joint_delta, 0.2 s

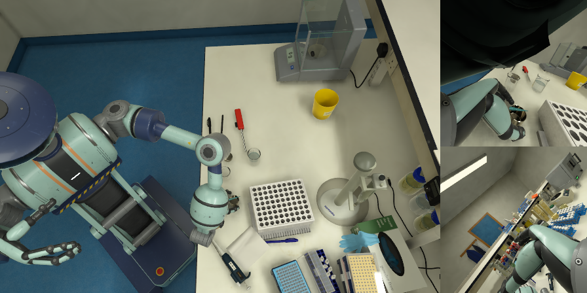R joints 88 41 -23 138 -107 82 -45, 364 -57 1457, 14 98 -13, 99 -14 -2, 96, tips 15 -12 123, 21 106 124, 4 106 125, -13 107 122. L joints 96 26 -136 95 -88 108 66, 450 354 920, 27 75 -60, 94 -34 0, 34, tips 15 -13 124, 15 -81 125, 6 -44 74, -10 -40 66. Torso joints 447. Camera 759 98 2094, -39 29 -88, 70 71 -7

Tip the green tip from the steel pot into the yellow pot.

L494498499496498497501499t500500500m500500500r500500500
